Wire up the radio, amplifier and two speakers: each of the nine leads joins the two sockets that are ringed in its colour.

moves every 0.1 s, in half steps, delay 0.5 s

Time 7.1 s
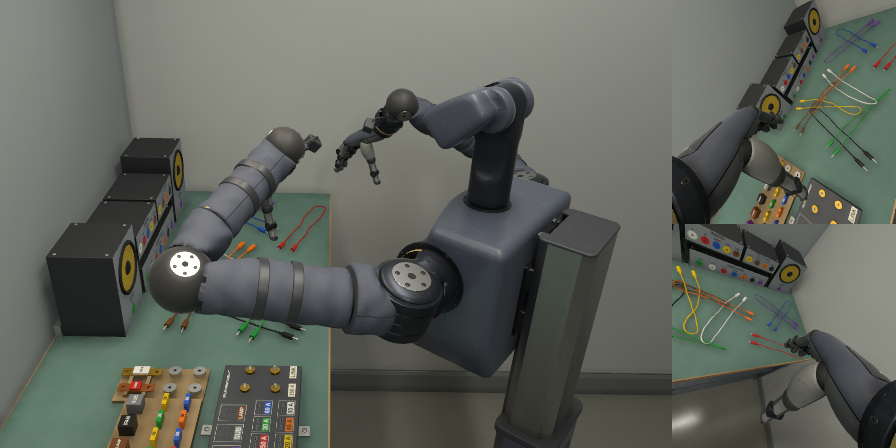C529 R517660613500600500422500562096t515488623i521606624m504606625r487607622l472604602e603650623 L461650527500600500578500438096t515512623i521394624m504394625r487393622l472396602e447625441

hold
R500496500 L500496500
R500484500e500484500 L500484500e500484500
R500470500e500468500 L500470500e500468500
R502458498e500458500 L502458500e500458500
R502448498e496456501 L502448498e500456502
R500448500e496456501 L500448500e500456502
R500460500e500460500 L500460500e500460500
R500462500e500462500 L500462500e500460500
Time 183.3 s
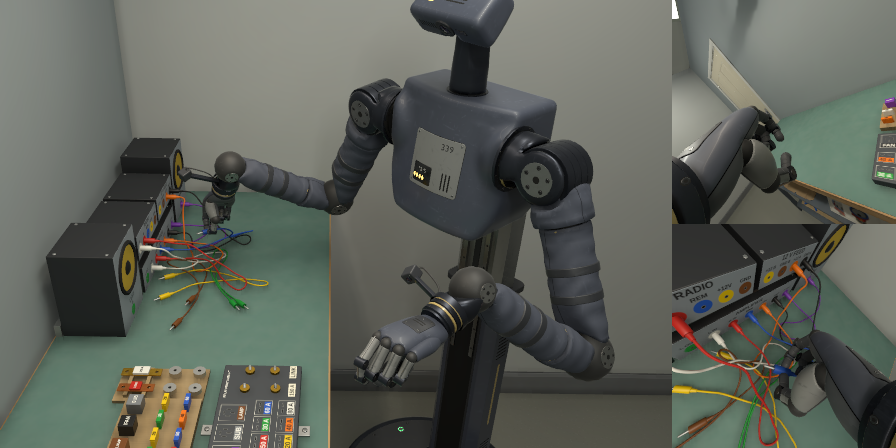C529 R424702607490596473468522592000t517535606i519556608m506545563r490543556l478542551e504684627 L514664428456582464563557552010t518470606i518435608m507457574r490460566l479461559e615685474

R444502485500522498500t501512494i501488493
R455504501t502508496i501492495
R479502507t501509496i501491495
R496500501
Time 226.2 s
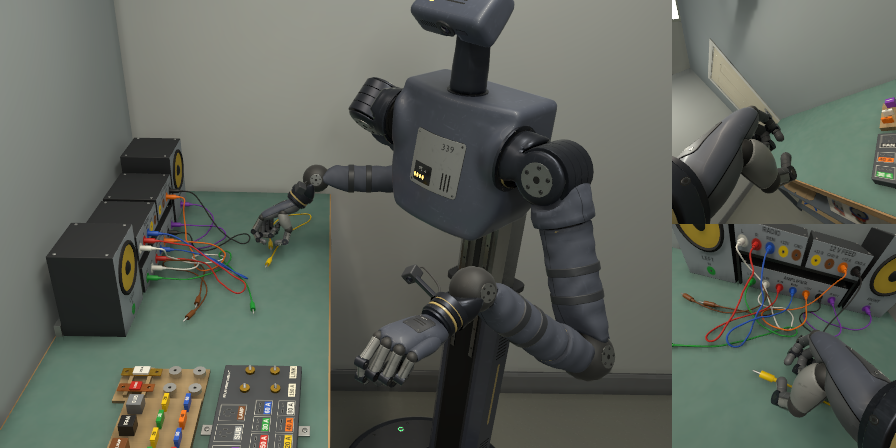C529 R461719622492591460402500520010t518529606i517565608m506544574r490540566l478539559e569670634 L514664429456582464563557552010t518470606i518435608m507457574r490460566l479461559e615685474

R495538478500502500500e494504499
R495546478500504500500e494510493
R496542482e495514485
R500532490
R501518496
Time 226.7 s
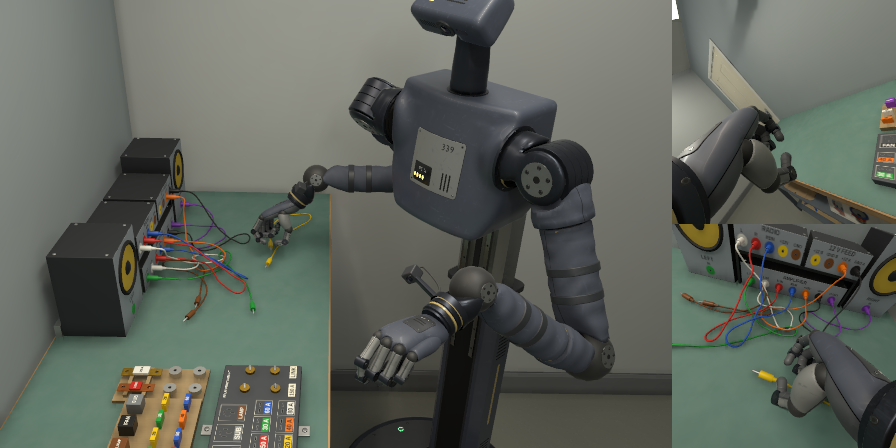C529 R461720621492591460402500521010t518529606i517565608m506544574r490540566l478539559e569671633 L514664429456582464563557552010t518470606i518435608m507457574r490460566l479461559e615685474

hold
hold
hold
Rt500504501i501495501
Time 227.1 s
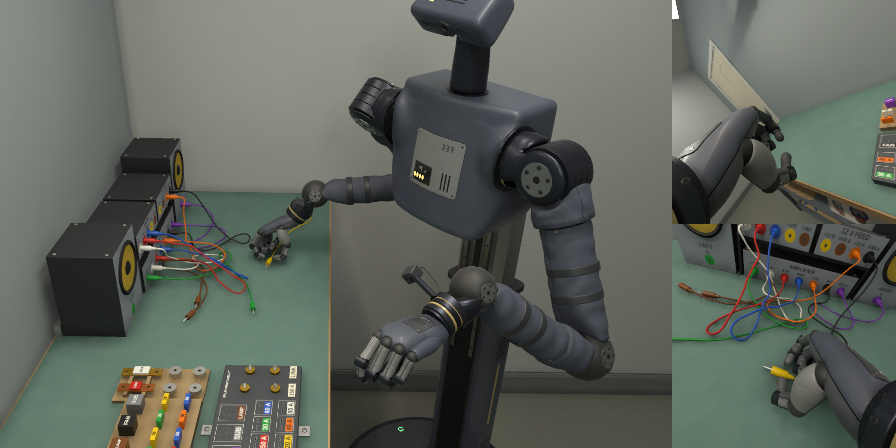C529 R460730617491591460403500523010t518529606i517565608m506544574r490540566l478539559e567673631 L514664429456582464563557552010t518470606i518435608m507457574r490460566l479461559e615684474

hold
hold
R500506500t499503500i500495500
Ri500495500
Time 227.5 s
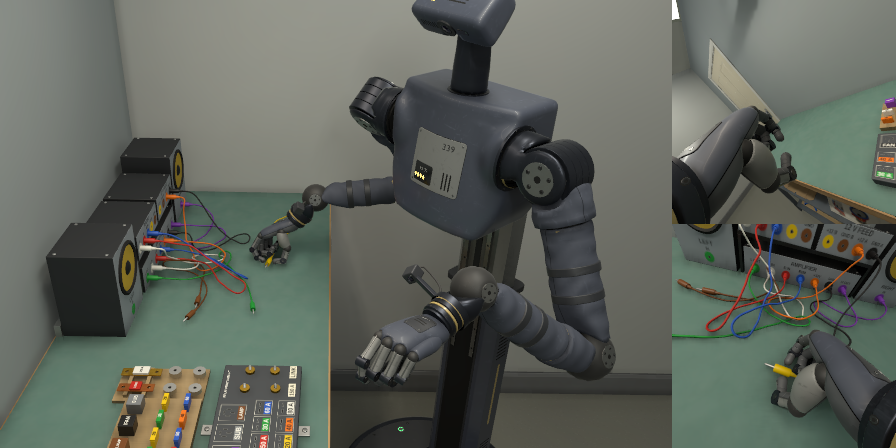C529 R460731616490591460403500523010t518529606i518565607m506544574r490540566l478539559e567673631 L515664429455582464563558552010t518470606i518435608m507457574r490460566l479461559e615684474

Rt499503500i500494500
Rt500503500i501495500
Rt500502499i501497498
Rt501508496i502492495m500500498r500500498l501500498
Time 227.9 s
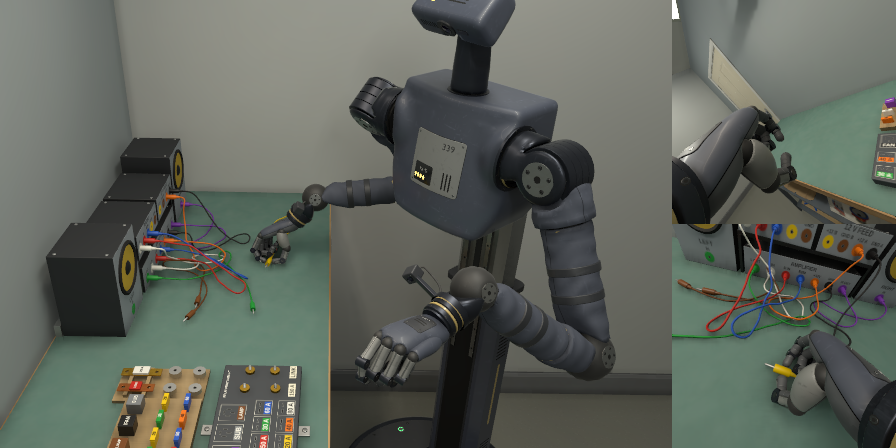C529 R460730616490591460403500523005t518532606i518561608m506544574r490540566l478539559e567673631 L515664429455582464563558552010t518470606i518435608m507457574r490460566l479461559e615685474

Rt501514492i503487491m500500497r500500497
Rt501516492i502485491m500500497l501500497
Rt501516492m500500497r500500497
R500490500i503485492m500500497r500500497l501500498
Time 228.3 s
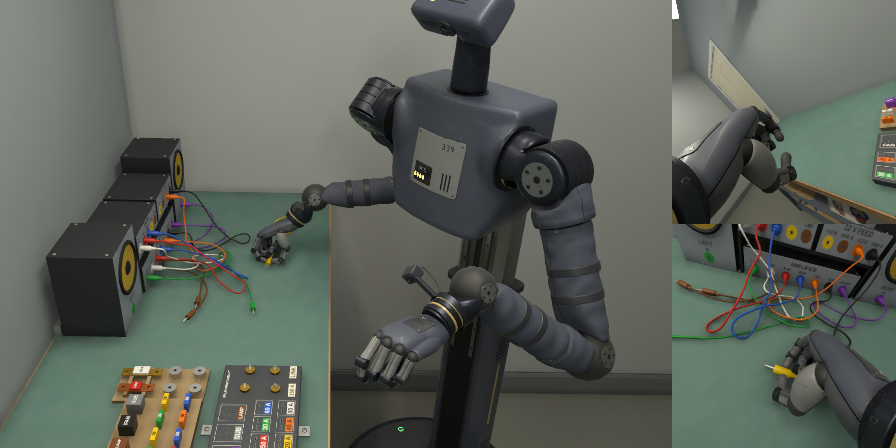C529 R460730616490591460403499523002t518533607i519557608m506544574r490540566l478539559e567673631 L515664429455582464563558552010t518470606i518435608m507457574r490460566l479461559e615685474

R500464500i502485491m500500497l500500498
R487442497499512496500t502514492i502486492m500500497r500500497l500500498e498504498
R466434493500534490500t501509495i501491495m500500497l500500498e473522489
R447440489499552486500t501507496i501493496m500500497r500501497l500501498e446540485
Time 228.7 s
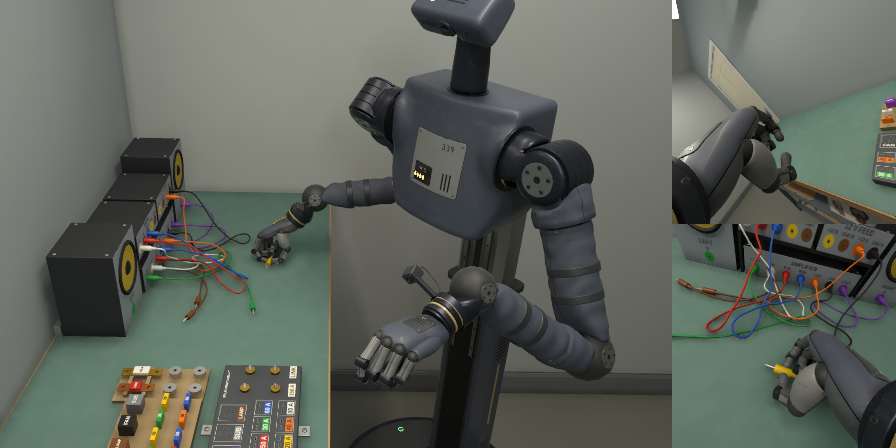C529 R460731616490591460403500523000t518535605i520556607m506544571r490540563l479539556e567673631 L515664429455582464563558552010t518470606i518435608m507457574r490460566l479461559e615685474

R436454489497562484500t501509495i502491495m500500497l500501498e419548487
R430464488494568483500t501511494i502490494m500500497r500501498e396548494
R430464488492570483500t502513493i503488493m500501498r500501499l500501499e378542495
R430464488491568486500t502515492i503487492l500501499e371542470
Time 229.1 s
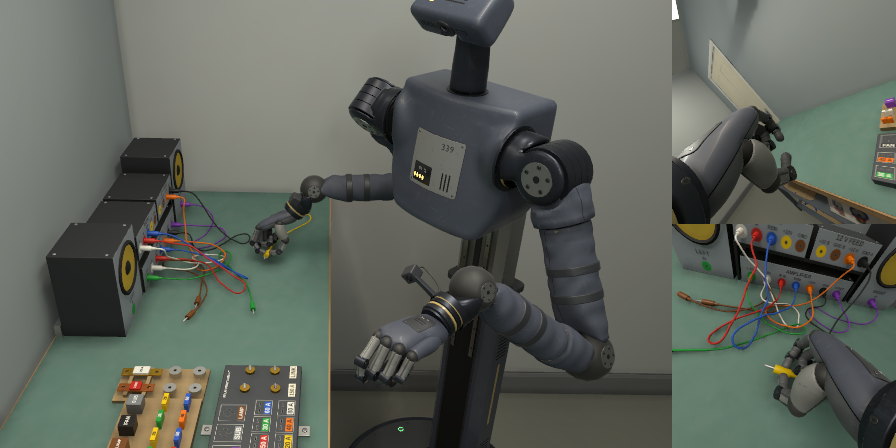C529 R458722616490591461404502529000t518535606i519556608m506544567r490540560l479539554e567673631 L515664429456582464563558552010t518470606i518435608m507457574r490460566l479461559e615685474

R432466488489568486500t502516491i503485491r499501499l500501499e367542443
R431466484487568488500r499501499e366532427
R431466482485568489500r500501499e369516424
R421470486486560491500
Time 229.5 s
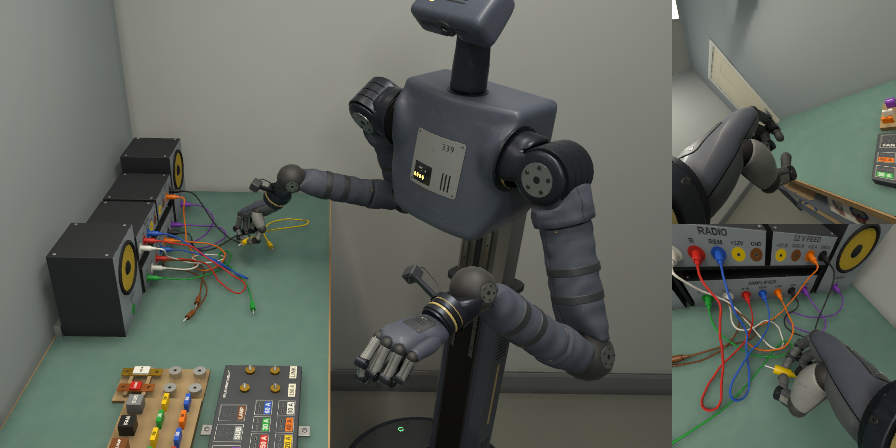C529 R444712613483592464429514569001t518535606i519556608m506544563r490541557l478540552e551683628 L514664429456582464563557552010t518470606i518435608m507457574r490460566l479461559e615685474

R406480491489548494500
R405490494493530497500t502514492i502487492
R421500496496512499500t502513493i502488493r499501500
R451502500t502514492i502487492
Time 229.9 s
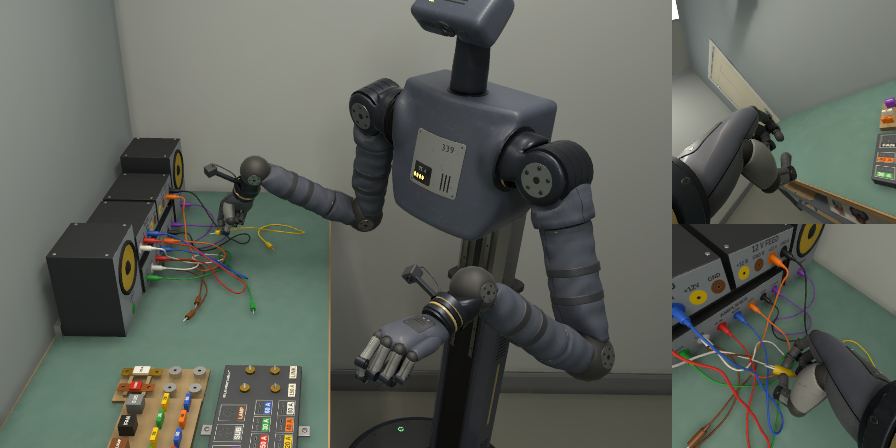C529 R427704610472590467481528594001t518535606i519556608m506545563r490542556l478542551e516691614 L514664429456582464563557552010t518470606i518435608m507457574r490460566l479461559e615685474

R482500502500500502500t502516491i503485491
R498500500t502514492i503487492
Rt502510495i502491495m500500499r500500499
Rt501507497i501494497
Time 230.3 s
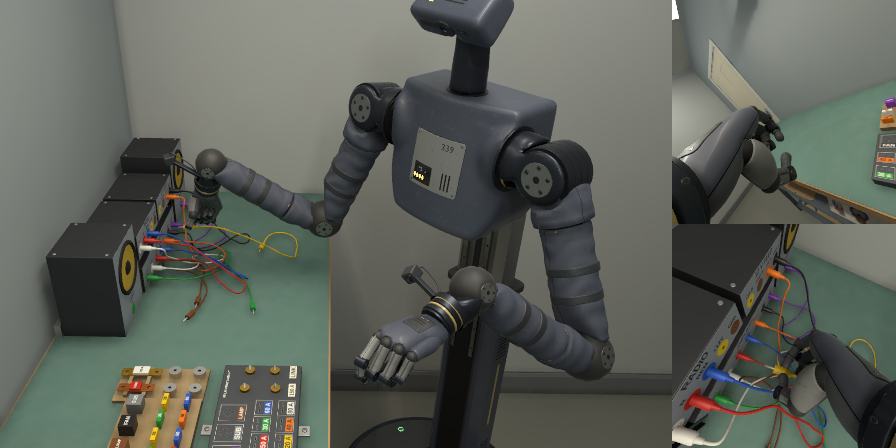C529 R407701609467589469505534594001t518535606i519556608m506545563r490543556l478542551e494687604 L514664429456582464563557552010t518470606i518435608m507457574r490460566l479461559e615685474

hold
hold
R502500498t501507496m500500501
hold
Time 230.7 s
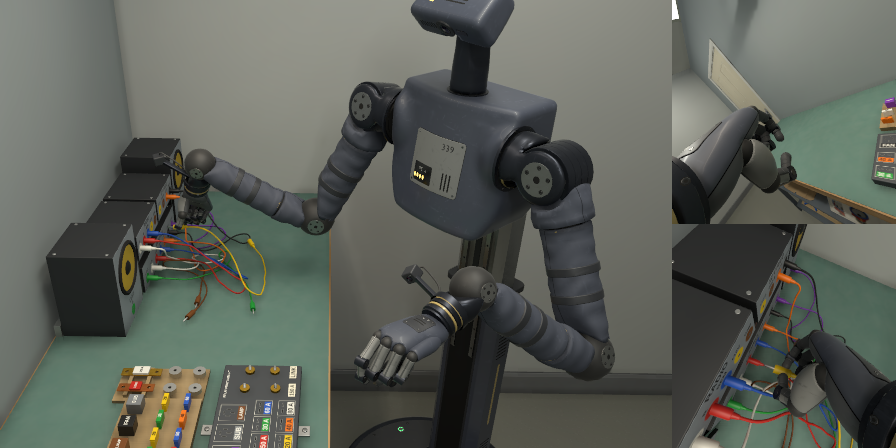C529 R405701609466589469505534594001t518535606i519556608m506545563r489543556l478542551e492686604 L515664429456582464563558552010t518470606i518435608m507457574r490460566l479461559e615685474

hold
hold
R482500502500500498500
R464498502499500494500
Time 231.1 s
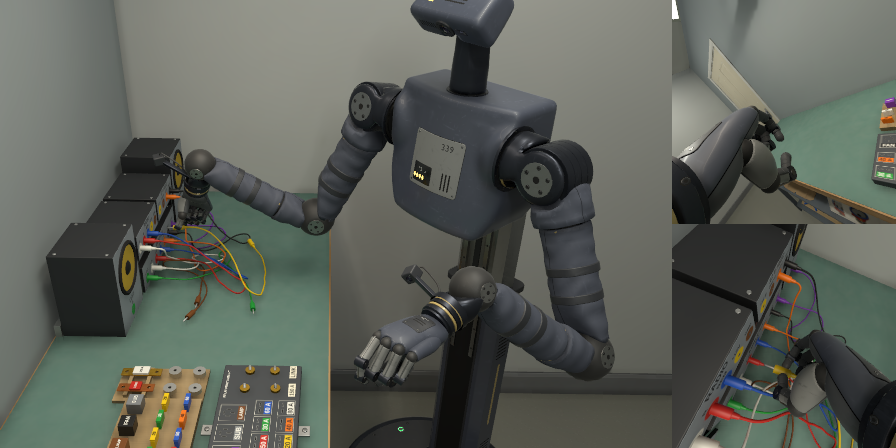C529 R405701609466589469505534594001t518534606i518556608m506545562r490543555l478542551e492686604 L514664429456582464563557552010t518470606i518435608m507457574r490460566l479461559e615685474

R457498501501500494500
R460500503501500494500
R474500502
R486498501
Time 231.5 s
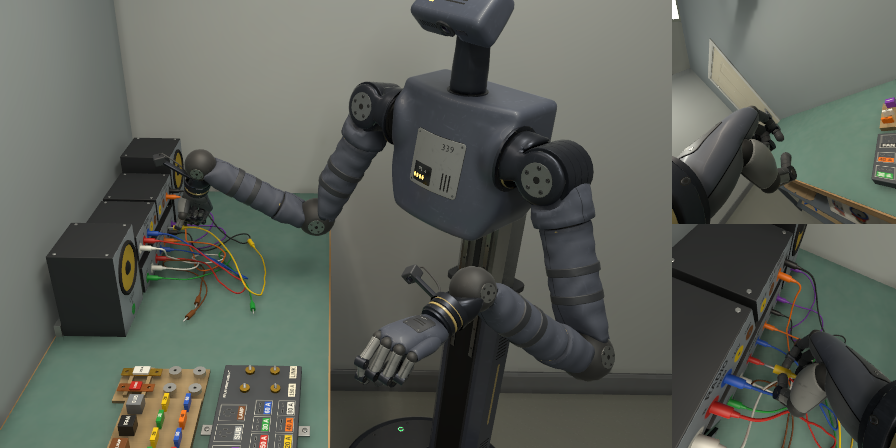C529 R403701609467589469505534594001t518534606i518556608m506545563r490543555l478542551e491686603 L515664429456582464563558552010t518470606i518435608m507457574r490460566l479461559e615685474

R494498499
R494498499
hold
Ri502492495
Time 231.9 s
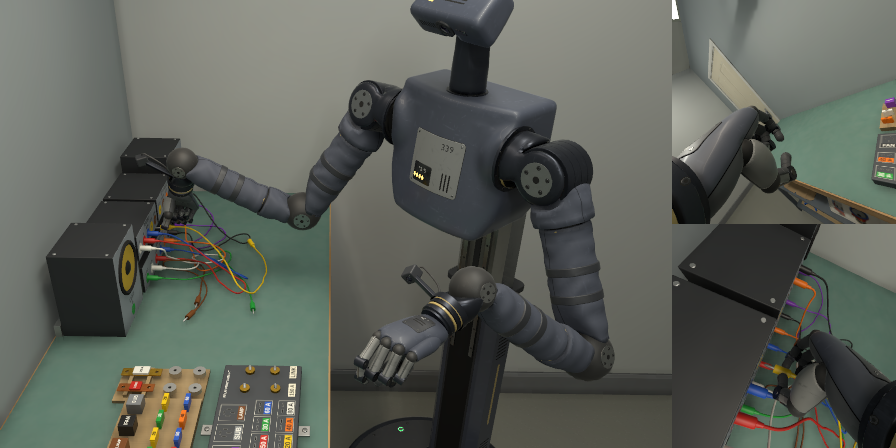C529 R395702609471591469506534594001t518534606i518556608m506545563r490543555l478542551e482681603 L514664429456582464563557552010t518470606i518435608m507457574r490460566l479461559e615685474

Rt501509496i502490495
Rt501511495i502489494
Rt502513494i502488493
R500500500t502515492i503486491
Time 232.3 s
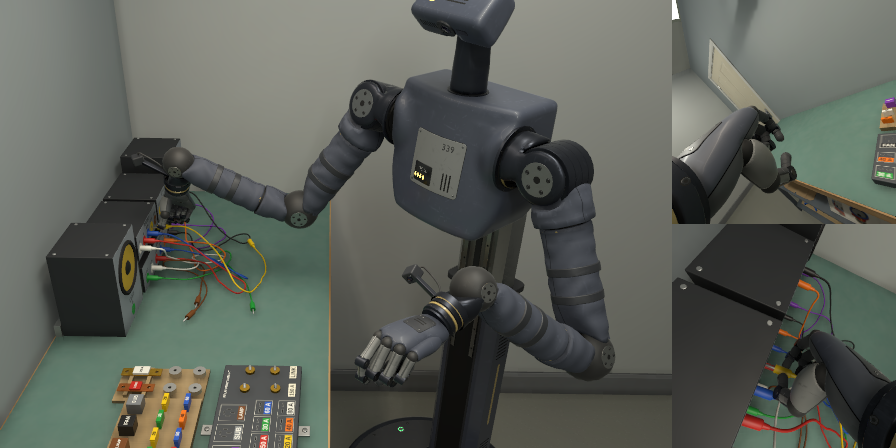C529 R395701609471590469506534594001t518535606i518557608m506545563r490543555l478542551e481681602 L515664429455582464563558552010t518470606i518435608m507457574r490460566l479461559e615685474

R506498499t502516491i503485490
R506498499e506502509
R504496501t502511494i502488493
R500494502t502507497i501492496m500500499
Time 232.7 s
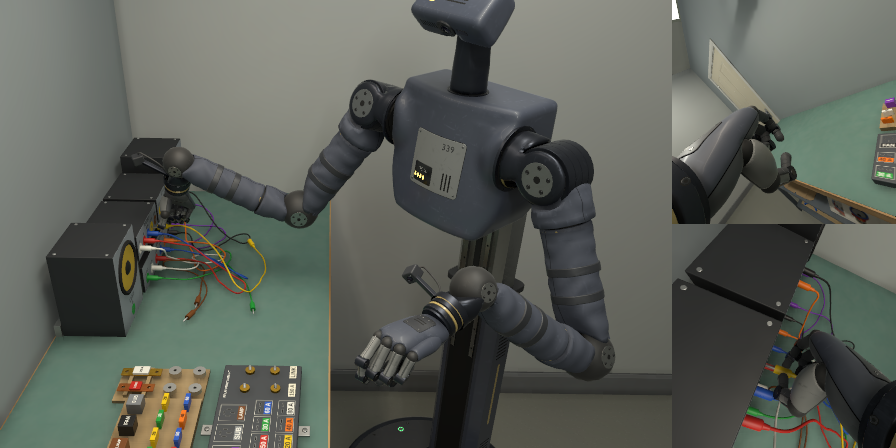C529 R394701609471590469506534594001t518535606i519556608m506545563r490543555l478542551e481681602 L515664429455582464563558552010t518470606i518435608m507457574r490460566l479461559e615685474

R498496500t501506497i501493496
R496498499
R494500499
R494500499
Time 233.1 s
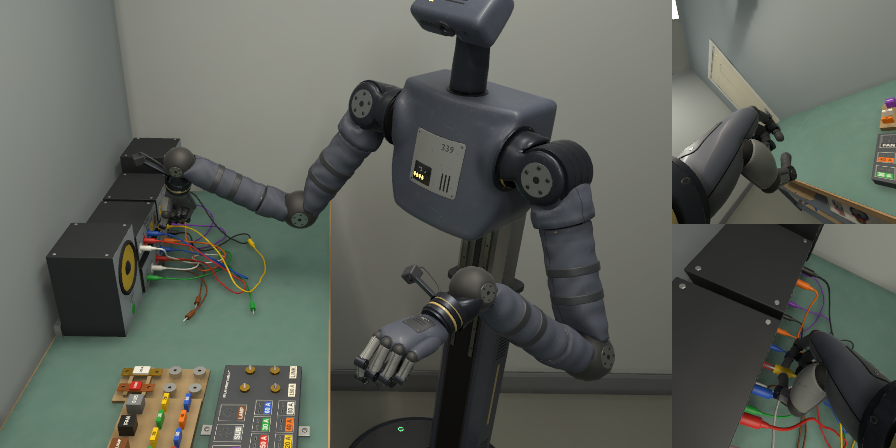C529 R395701609471590469506534594001t518535606i519556608m506545563r490543555l478542551e482681604 L514664429456582464563557552010t518470606i518435608m507457574r490460566l479461559e615685474

hold
hold
hold
R498502500
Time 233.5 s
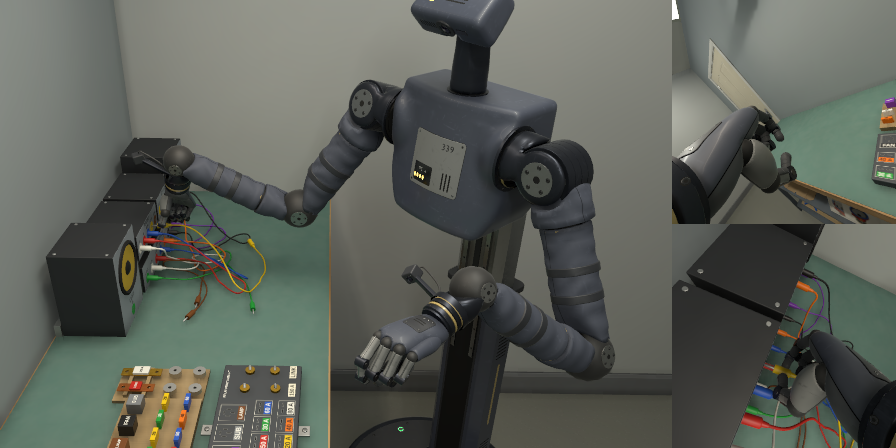C529 R394700609471590469506534594001t518534606i519556608m506545562r490543555l478542551e481680603 L514664429456582464563557552010t518470606i518435608m507457574r490460566l479461559e615685474

R496506501t501511495i502490494m500500501r500500501
R492504500t501513493i502488492
R486502501t502514493i502486492
R482500500t503517491i502483490
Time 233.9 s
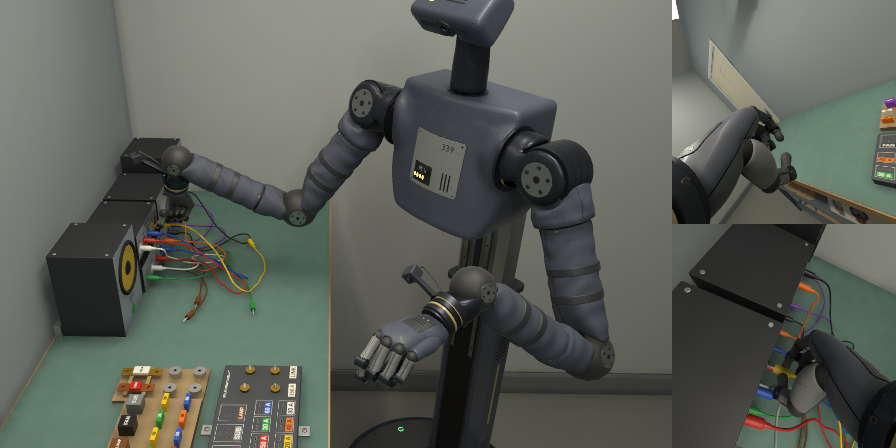C529 R394700609471590469506534594001t518534606i519556608m506545562r490543555l478542551e481680603 L514664429456582464563557552010t518470606i518435608m507457574r490460566l479461559e615685474

R479500498t503520488i502481487r500500499
R478500501t504522486i504480485
R476500501t505524484i505477483
R476500501t506527481i506475480
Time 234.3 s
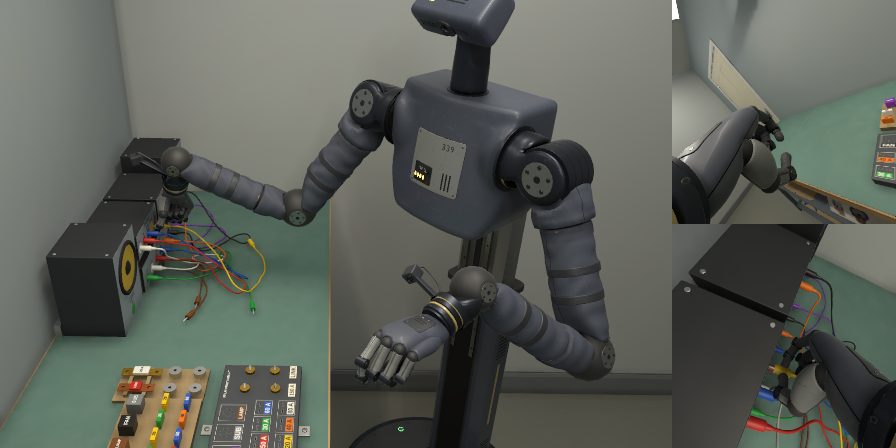C529 R393701609471590469506534594001t518535606i521556608m506545563r490543556l478542551e481680603 L515664429455582464563558552010t518470606i518435608m507457574r490460566l479461559e615685474

R478500501t507528480i506475479
R478500501t506527480
hold
hold
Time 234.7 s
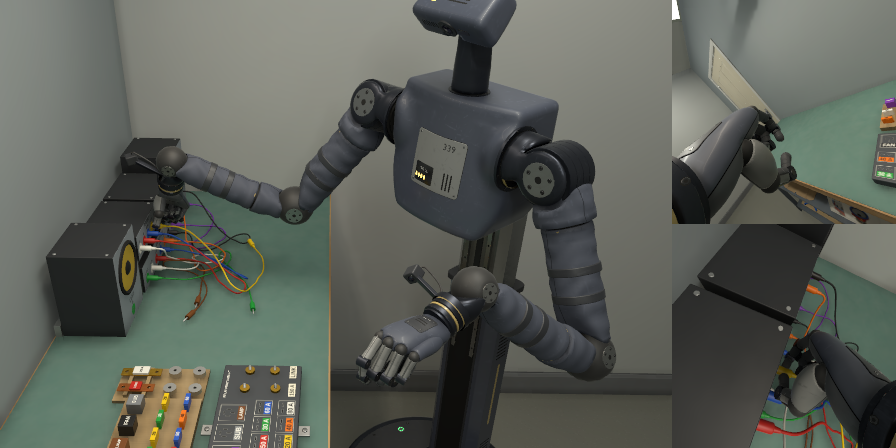C529 R390701609471590469506534594000t516535606i519556608m506545563r490543556l478542551e478678603 L515664429455582464563558552010t518470606i518435608m507457574r490460566l479461559e615685474

hold
hold
R494500501t504514492i503485491
R504500499t500499500i500499500
